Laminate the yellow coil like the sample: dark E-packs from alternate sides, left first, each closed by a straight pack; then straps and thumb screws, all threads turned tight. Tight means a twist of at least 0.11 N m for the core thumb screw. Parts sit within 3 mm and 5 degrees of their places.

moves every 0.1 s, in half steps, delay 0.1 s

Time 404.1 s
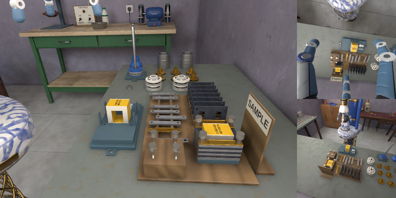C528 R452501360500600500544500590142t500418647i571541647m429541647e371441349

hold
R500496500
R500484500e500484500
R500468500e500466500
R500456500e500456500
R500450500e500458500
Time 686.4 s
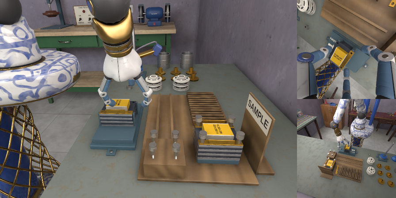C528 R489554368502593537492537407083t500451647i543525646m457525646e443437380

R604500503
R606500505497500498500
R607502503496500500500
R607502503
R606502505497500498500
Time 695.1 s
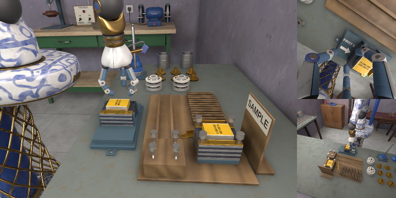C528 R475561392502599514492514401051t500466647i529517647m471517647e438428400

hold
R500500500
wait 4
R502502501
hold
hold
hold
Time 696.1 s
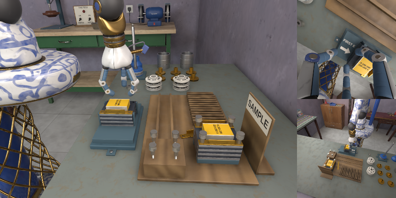C528 R475561392502599514492514401051t500466647i529517647m471517647e438428400

R510494495500498500500t500498500i502501500m498501500
R525488487502496501500t500492500i507504500m493504500
R546488479504494500500t500488500i511506500m489506500
R566490470504492500500
R578494462504490500500t500494500
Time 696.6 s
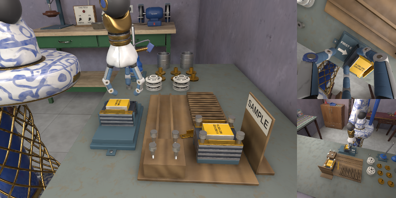C528 R480559390501599516495516401064t500460647i534520647m466520647e440429399

R584496460506488499500
R585498461506488499500
R585500461506488499500
R586500460506490499500
R584502460506490499500
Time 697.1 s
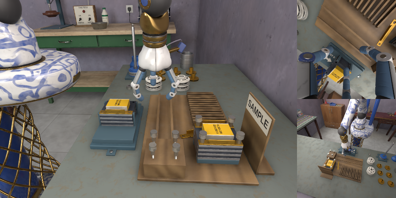C528 R503558379498598520506520402076t500454647i540523647m460523647e452441393

R581514461507490497500
R574528464507490497500
R563542471506490499500
R551550475506490499500
R534542483
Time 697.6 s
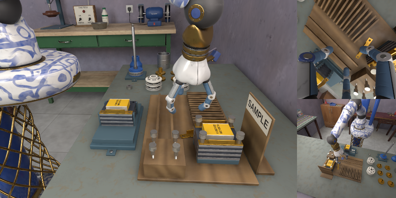C528 R525565368494596526516527405076t500454647i540523647m460523647e466467382

R520526491501498498500
R508512498
R503504499
hold
hold
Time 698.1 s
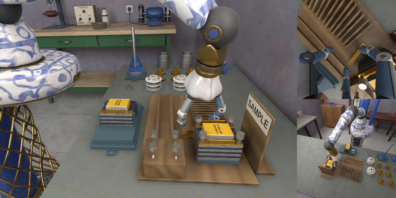C528 R529571367494596527518528406076t500454647i540523647m460523647e467472381

hold
R500510500
R500520500500498500500
R500528500501498498500
R500532500
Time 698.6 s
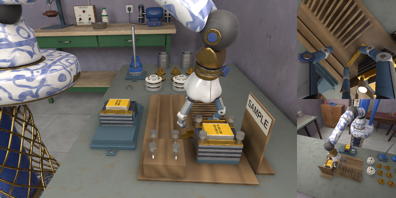C528 R529574367494596527519528406076t500454647i540523647m460523647e468474380

R500528500
R500516500
R498508499
Rt500503500i497499500m503499500
R500500500t500509500i492496500m508496500
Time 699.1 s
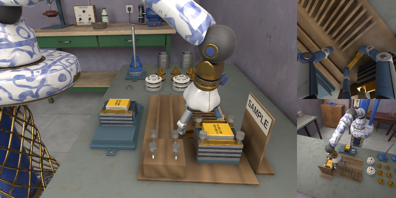C528 R529579367495596527519528406076t500454647i540523647m460523647e469477380

R500500500502498501500t500506500i496498500m504498500
Rt500504499i494497499m506496499
Rt500502499i495497499m506497499
Rt500504499i492496498m508496498
Rt500504500m507497499
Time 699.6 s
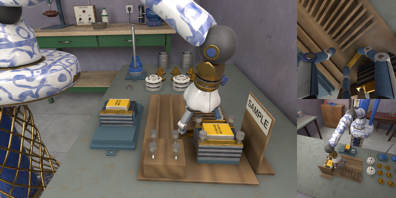C528 R529579367494596528520529406063t500461646i535520646m465519647e469478380

Rt500504500i494497499
R500498500503500499500t500504500i496498500m504498500
Rt500504500i496498500m504498500
R500500500500500500500t500504500m504498500
Rt500499501i502501501m498501501
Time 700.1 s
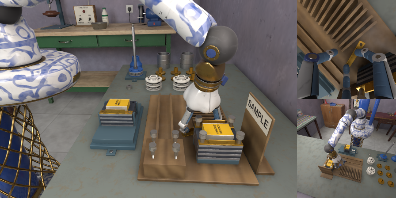C528 R529579366494596529520530407046t500468646i526515645m473515646e469478379

Rm497502501
Rt500496501i505503502m495503501
Rt500492500i508505501m492505500
Rt500490500i509505500m491505500
hold
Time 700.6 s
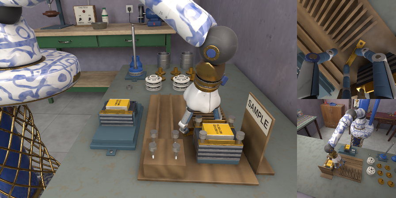C528 R529579367494596529520529407058t500462647i532519647m468518647e469478379

hold
Ri502501500
Rm498501500
R500498500m499501500
hold
R500496500
R501492498
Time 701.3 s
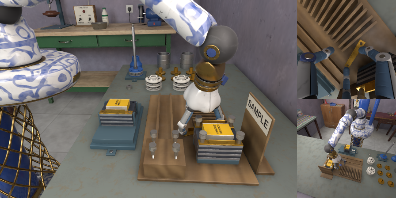C528 R529579367494596529520529407071t500456647i538522647m462522646e469478379

R500486500
R500484504496498500500
R500488512487494499500
R501492517482492496500
R501496517482492496500
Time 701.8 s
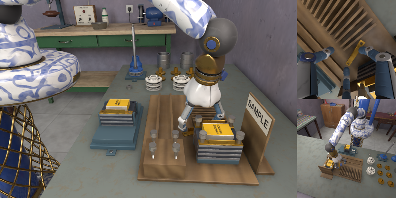C528 R529575368495597523523523405071t500456647i538522647m462522646e468472384

R500498514483492497500
R500500507
hold
hold
hold
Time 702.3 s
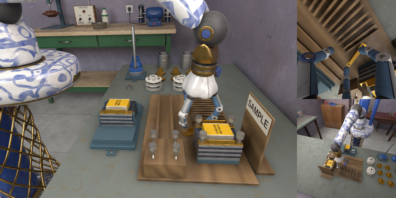C528 R529575370496599513528514405071t500456647i538522647m462522646e468469389

hold
R500504500
R502510501
R503516502500498500500
R502516501
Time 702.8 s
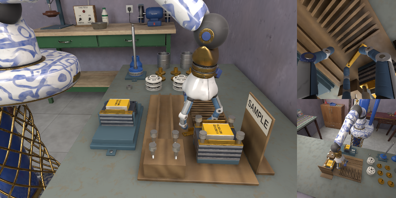C528 R530577370496599513528514405071t500456647i538522647m462522646e469470389

R500512500
R500508500
hold
hold
hold
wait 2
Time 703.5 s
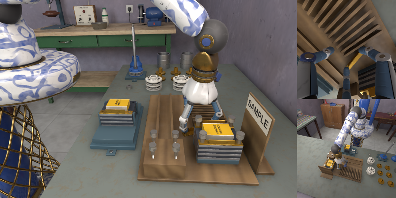C528 R530579370496599513528514405071t500457647i537522647m462522646e470473388

hold
Rt500503500i498499500m502499500
Rt500505500i496498500m504498500
R499500502501500498500t500505500
Rt500505500i496497500m504498500
R500500500502500501500t500506500i499500500m500499500
Rt500503499i496498499m503498499
Rt500503499i494497499m506497499
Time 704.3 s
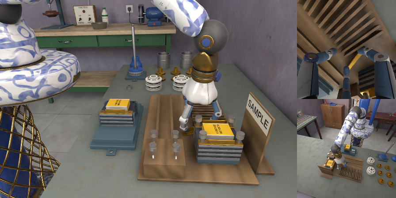C528 R530579370496599514528515405061t500465647i535519647m465520646e469473388

hold
Rt500503499i493497499m508497499
hold
Ri493498499
Rt500501500m507498499
hold
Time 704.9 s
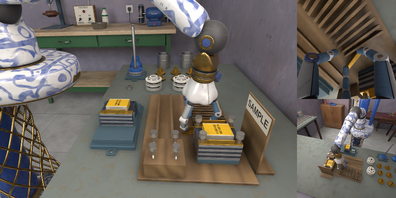C528 R530579370496599514528515405056t500468645i534517647m466517646e470473388

R500498500
R498494499
R499490497
R499488497
R500484496
R499482494
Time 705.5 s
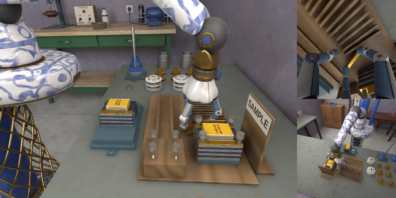C528 R530578370496599514528515405056t500468645i534517647m466517646e469472388

R498484496
R499490497
R501494498
hold
hold
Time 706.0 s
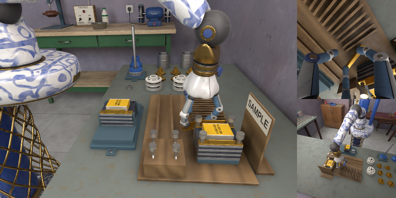C528 R530574369496599514528515405056t500468645i534517647m466517646e468470388

hold
hold
R499496502
R497490501
R491478504498502499500
R480468509498504499500
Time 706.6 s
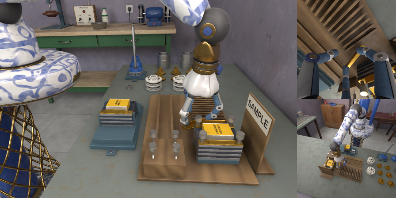C528 R529572369496599514528514405056t500468645i534517647m466517646e468467388

R464452516496508500500
R451444521496512500500
R438444527496514500500
R429452531493514500500
R419466535492516502500
